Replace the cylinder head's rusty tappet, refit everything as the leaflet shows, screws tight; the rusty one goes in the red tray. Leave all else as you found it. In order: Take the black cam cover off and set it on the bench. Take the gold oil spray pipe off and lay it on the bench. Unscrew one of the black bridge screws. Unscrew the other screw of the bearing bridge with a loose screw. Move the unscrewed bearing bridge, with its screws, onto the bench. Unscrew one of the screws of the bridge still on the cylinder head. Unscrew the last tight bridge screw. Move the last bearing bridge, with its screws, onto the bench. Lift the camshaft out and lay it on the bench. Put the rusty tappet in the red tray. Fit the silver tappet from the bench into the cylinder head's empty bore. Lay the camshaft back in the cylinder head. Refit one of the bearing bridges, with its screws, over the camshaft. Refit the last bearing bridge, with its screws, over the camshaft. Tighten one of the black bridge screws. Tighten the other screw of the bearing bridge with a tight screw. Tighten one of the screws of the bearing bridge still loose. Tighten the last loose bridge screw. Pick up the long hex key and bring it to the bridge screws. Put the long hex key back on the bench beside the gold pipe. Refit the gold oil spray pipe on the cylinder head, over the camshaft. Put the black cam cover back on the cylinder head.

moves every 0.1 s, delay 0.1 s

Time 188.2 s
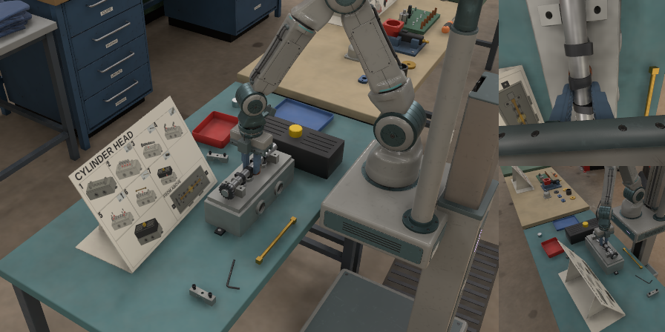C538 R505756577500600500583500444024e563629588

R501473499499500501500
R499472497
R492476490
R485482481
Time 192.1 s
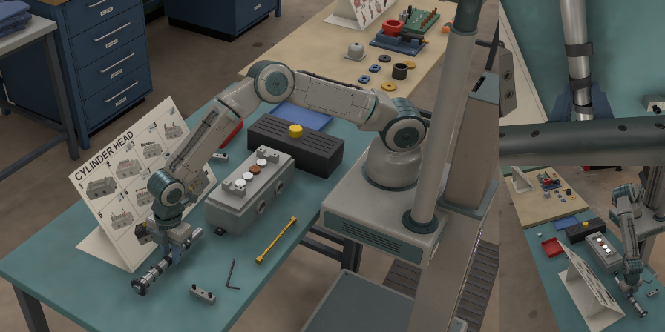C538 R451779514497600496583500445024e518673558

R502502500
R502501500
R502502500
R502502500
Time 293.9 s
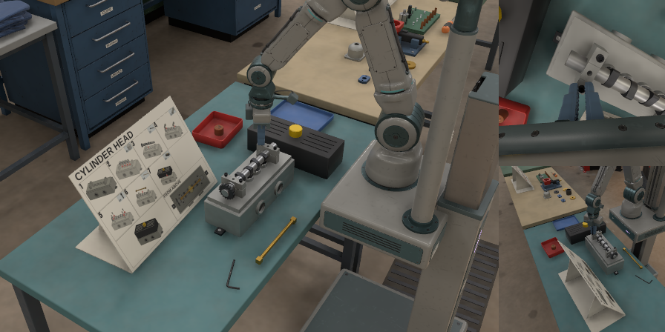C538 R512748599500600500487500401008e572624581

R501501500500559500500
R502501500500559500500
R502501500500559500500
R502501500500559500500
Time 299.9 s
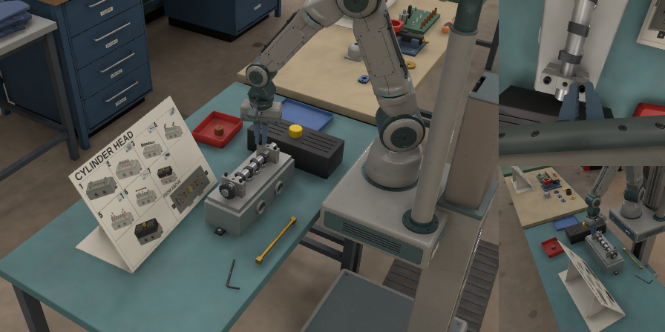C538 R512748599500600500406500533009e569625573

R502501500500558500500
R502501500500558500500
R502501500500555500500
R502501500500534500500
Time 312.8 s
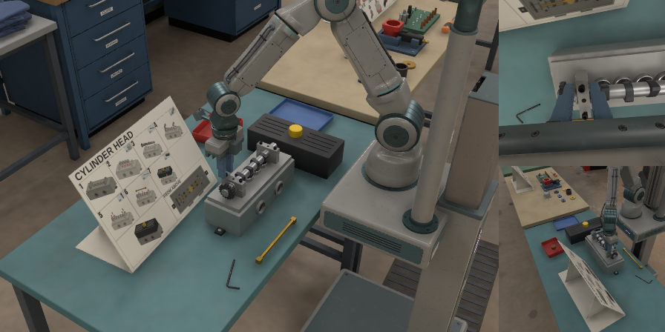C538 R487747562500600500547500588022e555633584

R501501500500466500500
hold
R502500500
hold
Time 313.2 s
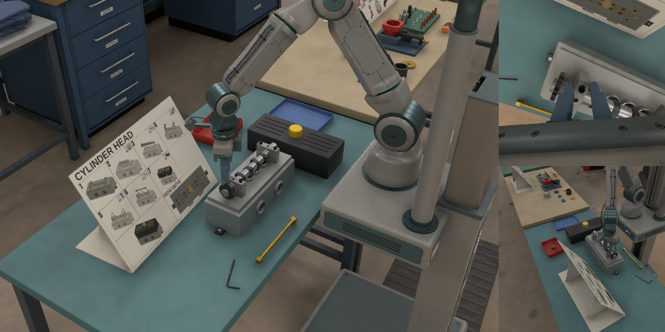C538 R487748562500600500507500600022e554634588

hold
hold
R502500500499525501478
R502501500500549500500
R502500499500557500500
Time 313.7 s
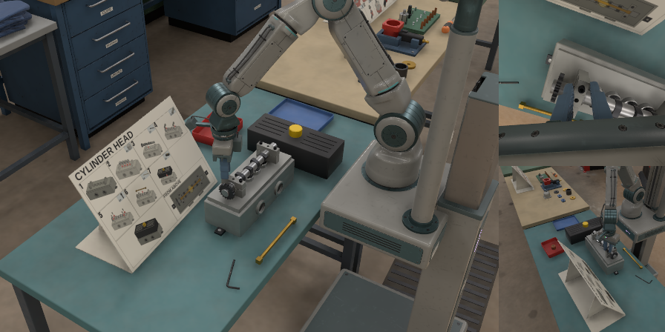C538 R487748562500600500522500597018e555634587

R502500500500559500500
R502500500500559500500
R502500500500558500500
R502501500500558500500
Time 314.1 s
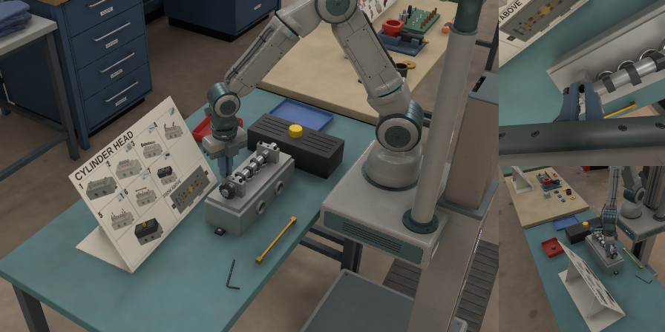C538 R487748562500600500590500544008e555632580

R502501500500559500500
R502501500500559500500
R502501500500559500500
R501501500500559500500e491505482
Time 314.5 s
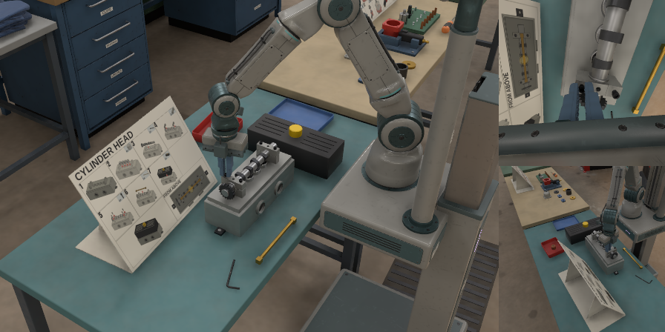C538 R487748562500600500591500458008e556631573

R501501500500558499500
R501501500500558500500
R501501500500559500500
R501501500500559500500
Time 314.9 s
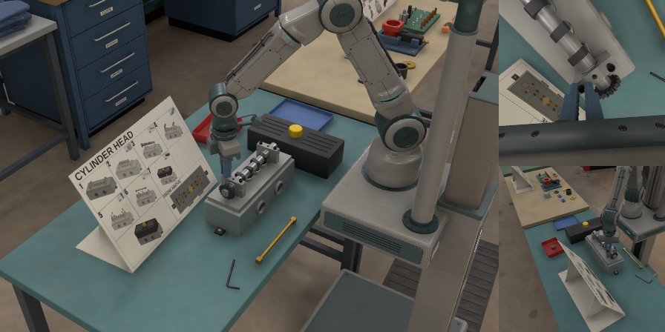C538 R487748562500600500525500403008e556631566

R501501500500558500500
R501501500500558501500
R501501500500559501500
R501501500500559500500
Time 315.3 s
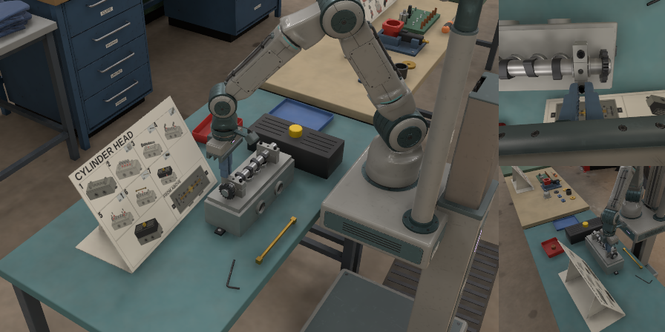C538 R487748562500600500440500420008e557631560

R502501500500559500500
R502501500500558500500e492509479
R502501500500558500500
R502501500501559500500
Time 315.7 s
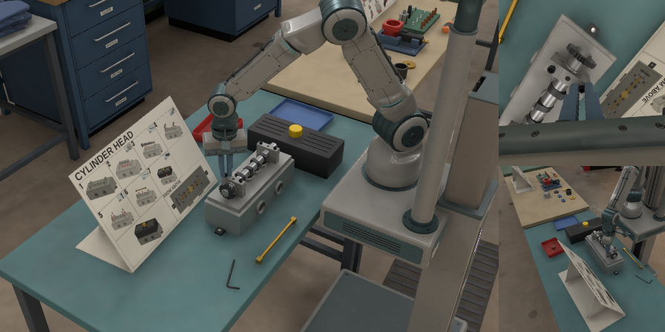C538 R487748562500600499400500496008e557632553

R502501500500551500500
R502501500500509500500
R502501500500465500514
R502501500500444500500
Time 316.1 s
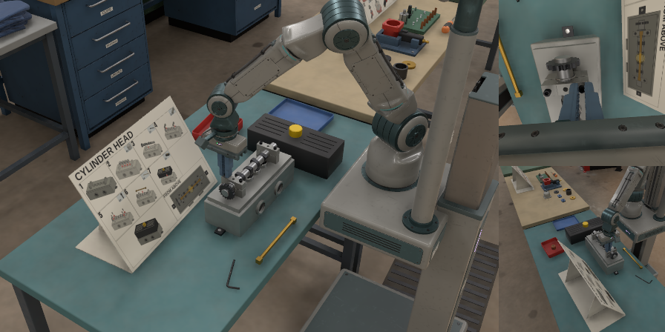C538 R487748562500600500414500552008e557633548

R502501501500441500500
R502500501500441500500
R501500500500441500500
R501499500499441500500
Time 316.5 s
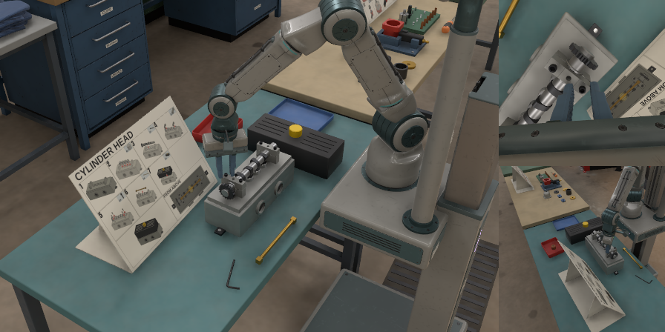C538 R487748562500600500405500468022e557632555

R501498500499442500500
R502498501500442500500
R502499501500441501500
R502500500500441500500
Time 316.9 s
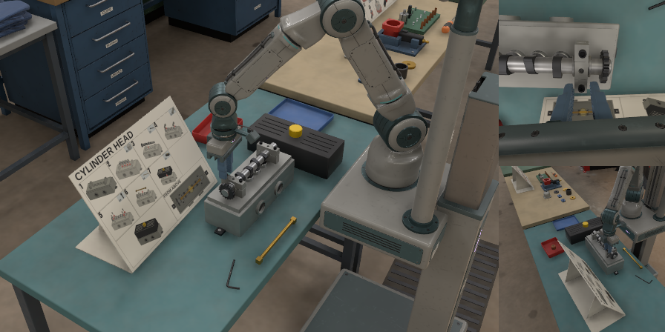C538 R487747562500600500465500406022e557631562

R502500500500441500500
R501500500500441500500e490505510
R501500501500442500500
R502501500500442500500
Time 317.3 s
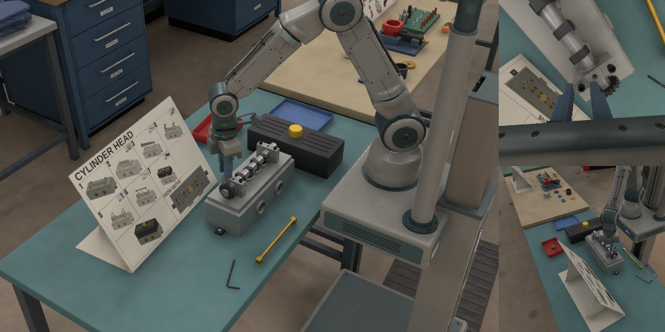C538 R487747562500600500551500414022e557631568

R502501501500441500500
R502500501499441501500
R501500500499442501500
R501500500500442500500
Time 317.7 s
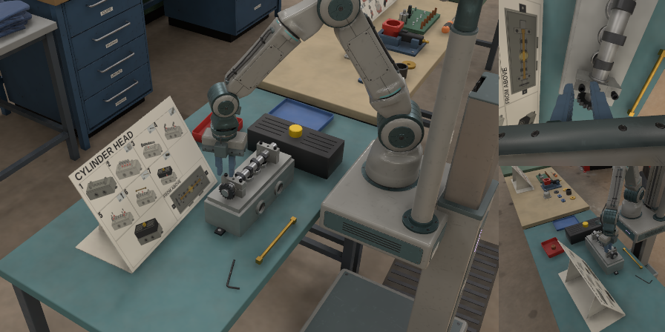C538 R487747562500600500599500486022e556631575

R501500500500441500500
R502501500500441501500
R502501501500442501500
R502501501500442500500e489510516
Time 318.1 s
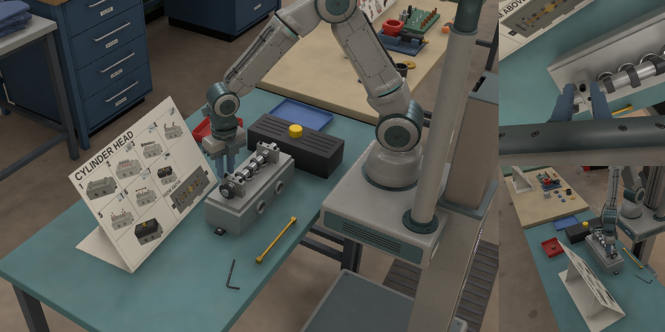C538 R487747562500600500573500568022e555632582

R501501501500445500500
R501501500500466500500
R502501500500488501500
hold
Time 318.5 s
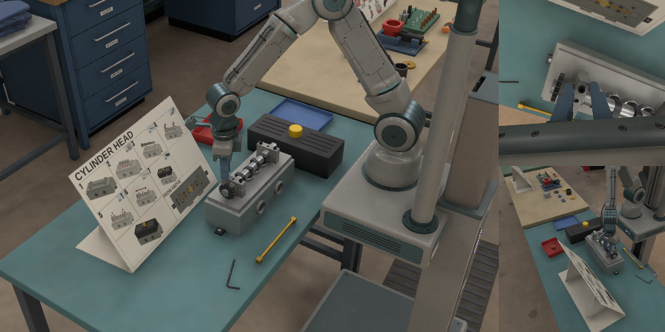C538 R487748562500600500509500600022e554634588

hold
R501500500499526500478
R501500500499550500500
R502500500500558500500
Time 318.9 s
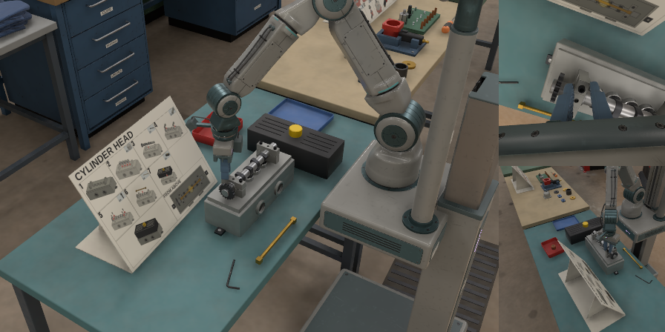C538 R487748562500600500522500598020e555634587

R502500500500559500500
R502500500500559499500
R502500500500558499500
R502500500500558500500
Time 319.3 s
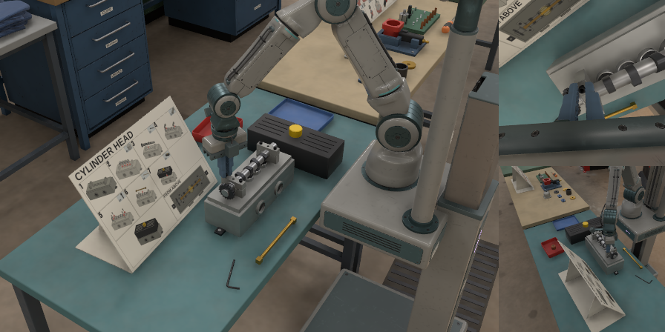C538 R487748562500600500590500544009e555632579

R502500499500559500500
R502500499500559500500
R501500499500558500500
R501500499500558500500
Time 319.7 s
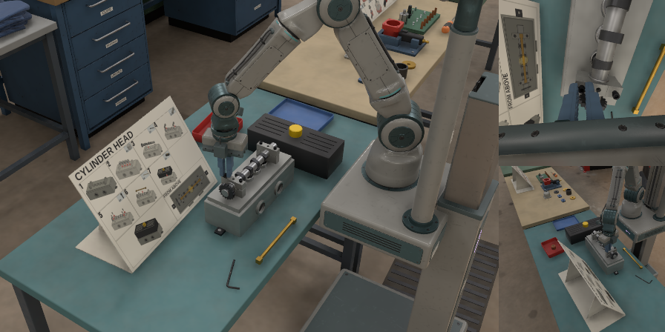C538 R487748562500600500591500458009e556631573

R501500500500559500500e492505482
R501500500500559500500
R501500500500558500500
R501500500500558500500
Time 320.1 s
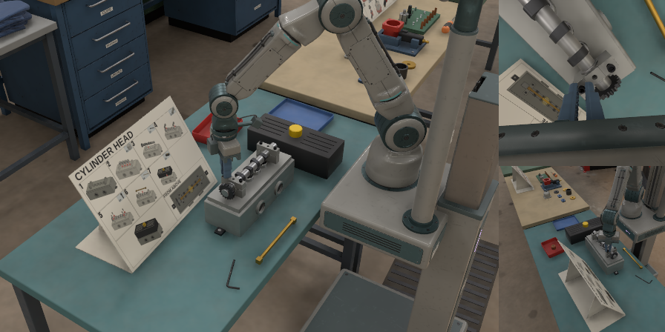C538 R487748562500600500525500403009e556631566

R501500500500559500500
R501501500500559500500
R501501500500559500500
R501501500500559500500
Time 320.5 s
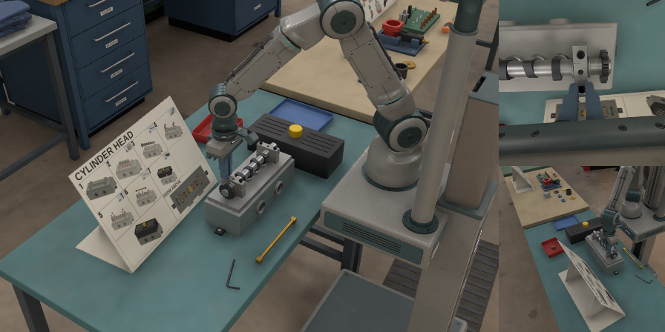C538 R487748562501600500440500420009e556631560

R501501500501558500500
R502501500501558500500
R502501500500559500500e492509478
R502501500500559500500
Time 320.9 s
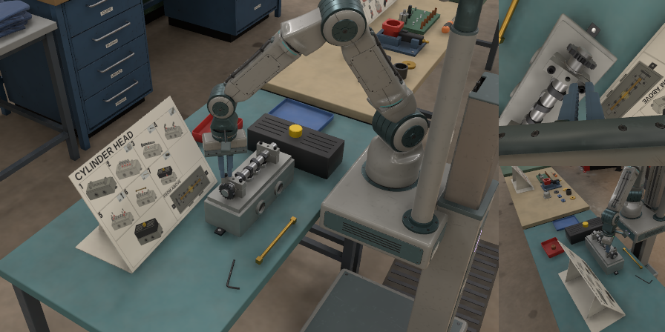C538 R487748562500600500400500496009e557632553

R502501500501550500500
R502501500501509500500
R502501500500465500513
R502501500499445500500
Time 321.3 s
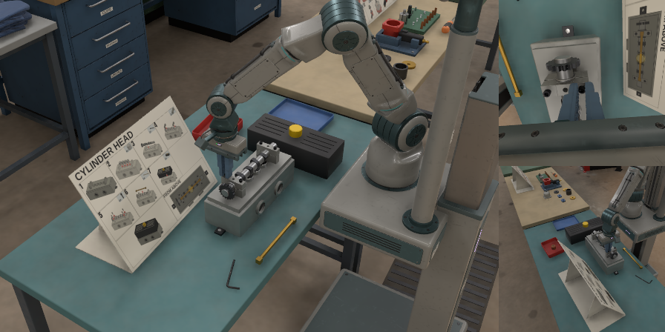C538 R487748562500600500414500551009e557633547

R502501501499441500500
R502499501500441501500
R502499500500441501500
R502499500500441500500
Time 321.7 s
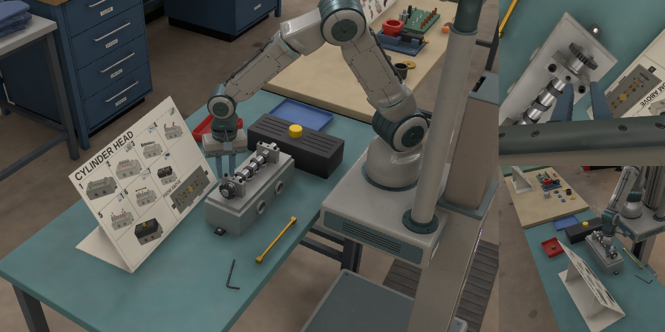C538 R487748562500600500405500469022e557632555

R501499501500441500500
R501499501500442500500
R502499500500442500500
R502499500500441500500
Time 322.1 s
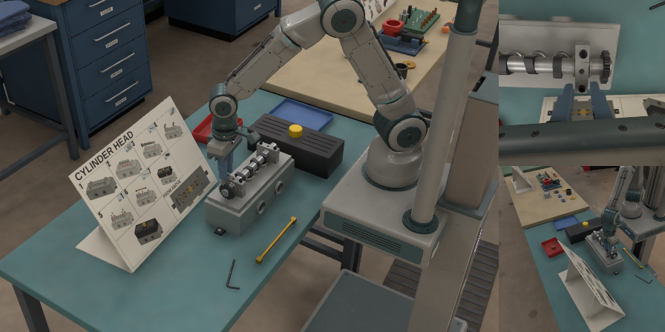C538 R487748562500600500465500406022e557631562

R501500500500441500500
R501500501500442500500e490506511
R502501501500442500500
R502500500500441500500
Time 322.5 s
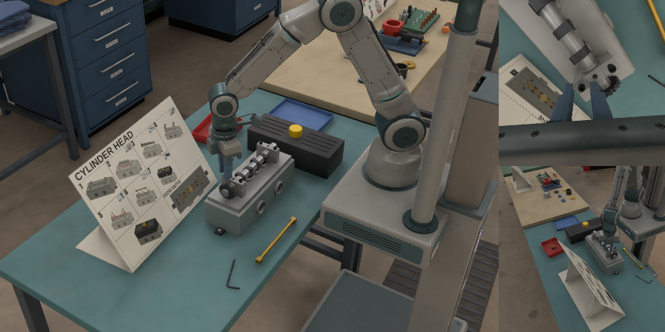C538 R487747562500600500551500414022e557631568

R502500500500441500500
R501500500500441500500
R502500501500441500500
R501500501499442500500
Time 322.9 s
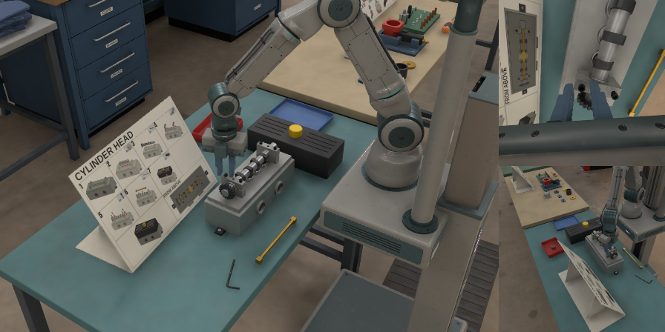C538 R487748562500600500599500486022e556631574

R501501500499442500500
R502501500500441501500
R502501500500441501500e490508514
R502501501500442500500
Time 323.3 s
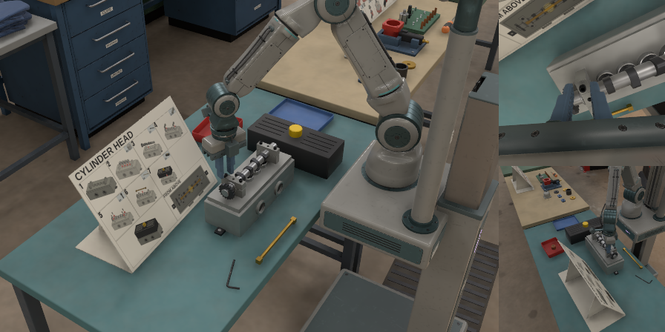C538 R487748562500600500573500568022e555633582

R501501501500446500500
R501501501500466501500
R502500500499488501500
hold
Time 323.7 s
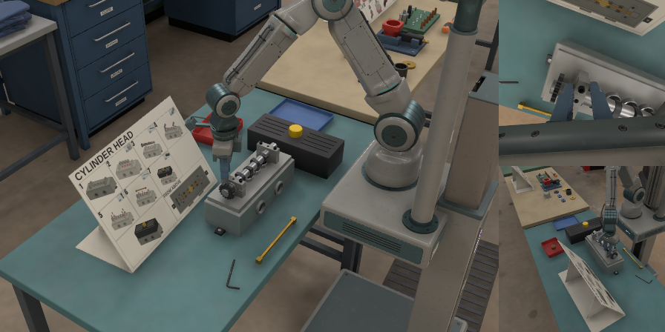C538 R487748562500600500509500600022e554634587

hold
R501501500500525500478
R502501500500550500500
R502500500500558500500
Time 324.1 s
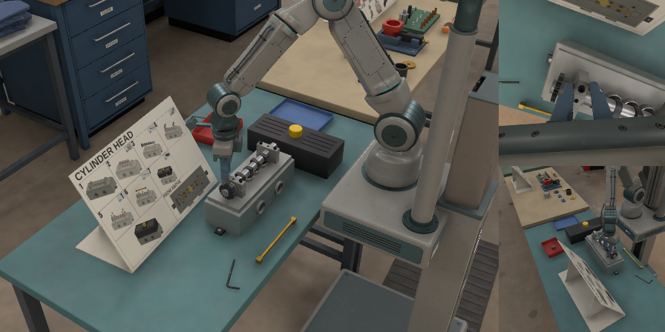C538 R487748562500600500522500598018e554634587

R502500500500559499500
R502500500500559499500
R502500500500558500500
R502500499500558500500
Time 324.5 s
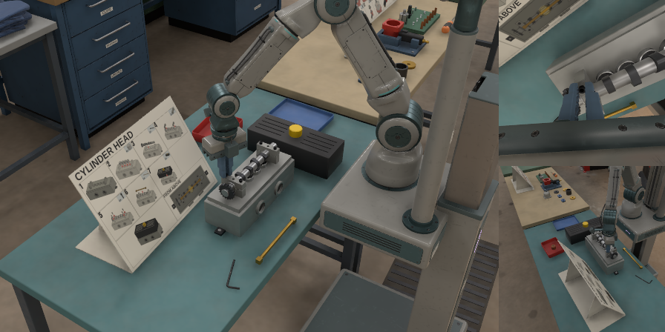C538 R487748562501600500590500544008e555632579

R502501499500559500500
R502501499500559500500
R501501500500558500500
R501501500500558500500
